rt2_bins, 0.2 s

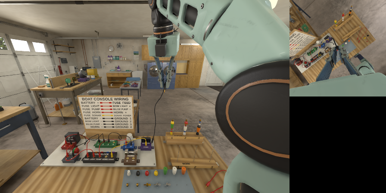R 455 52 584, 31 -14 -94, -39 -92 1, 11. Base. Camera 13 136 681, 94 1 -34, 1 -100 0

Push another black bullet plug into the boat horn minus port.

0 125 163 123 128 128 137 255 128 128 128
